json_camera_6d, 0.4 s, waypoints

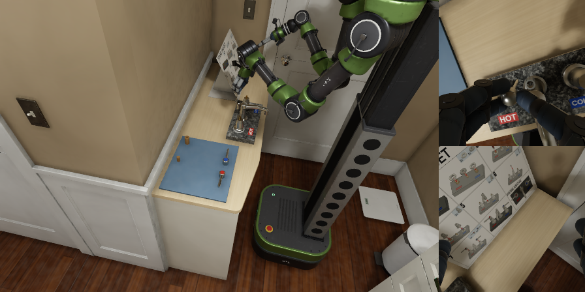R 269 -569 1514, -37 13 92, 85 -34 39, 126, tips 0 -75 146, 12 74 147, -12 74 147. L 95 -281 1364, -31 70 64, 60 -39 70, 6, tips 0 13 145, 12 -10 146, -12 -11 147. Base. Camera 988, 5 -70 -71
{"right": {"position": [0.269, -0.569, 1.514], "rotation": [-0.369, -0.929, -0.014, 0.853, -0.344, 0.392], "gripper": 0.126, "thumb": [0.000, -0.075, 0.146], "index": [0.012, 0.074, 0.147], "middle": [-0.012, 0.074, 0.147]}, "left": {"position": [0.095, -0.281, 1.364], "rotation": [-0.740, -0.603, 0.297, 0.596, -0.385, 0.704], "gripper": 0.006, "thumb": [0.000, 0.013, 0.145], "index": [0.012, -0.010, 0.146], "middle": [-0.012, -0.011, 0.147]}, "base": [0.000, 0.000, 0.000]}

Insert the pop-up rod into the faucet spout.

{"right": {"position": [0.268, -0.570, 1.514], "rotation": [-0.374, -0.927, -0.005, 0.853, -0.346, 0.390], "gripper": 0.126, "thumb": [0.000, -0.075, 0.146], "index": [0.012, 0.074, 0.147], "middle": [-0.012, 0.074, 0.147]}, "left": {"position": [0.111, -0.287, 1.376], "rotation": [-0.747, -0.596, 0.294, 0.591, -0.394, 0.704], "gripper": 0.000, "thumb": [0.000, 0.003, 0.141], "index": [0.012, -0.004, 0.144], "middle": [-0.012, -0.001, 0.143]}, "base": [0.000, 0.000, 0.000]}
